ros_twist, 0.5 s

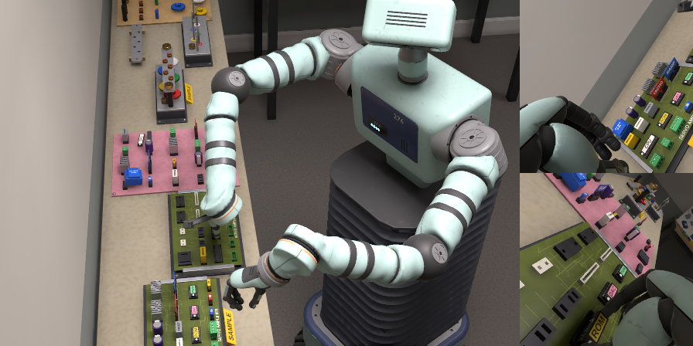R 522 -144 839, -2 0 -100, -49 -87 1, 19, tips 13 18 104, 13 62 105, 5 38 53. L 681 201 1024, 0 0 -100, -71 70 0, 10, tips 13 -28 105, 18 -51 105, 4 -51 106. Base. Camera 1195 930 2160, -45 -59 -67, -80 60 0

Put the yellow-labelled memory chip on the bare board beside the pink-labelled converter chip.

right_twist: {linear: {x: 0.000, y: 0.000, z: -0.014}, angular: {x: 0.00, y: 0.00, z: 0.00}}
right_gripper: {position: 0.004}
right_thumb: {thumb_x: 0.000, thumb_y: 0.000, thumb_z: 0.000}
right_index: {index_x: 0.000, index_y: 0.000, index_z: 0.000}
right_middle: {middle_x: 0.000, middle_y: 0.000, middle_z: 0.000}
left_twist: {linear: {x: 0.000, y: 0.000, z: 0.000}, angular: {x: 0.00, y: 0.00, z: 0.00}}
left_gripper: {position: 0.010}
left_thumb: {thumb_x: 0.000, thumb_y: 0.000, thumb_z: 0.000}
left_index: {index_x: 0.000, index_y: 0.000, index_z: 0.000}
left_middle: {middle_x: 0.000, middle_y: 0.000, middle_z: 0.000}
cmd_vel: {linear: {x: 0.000, y: 0.000}, angular: {z: 0.000}}
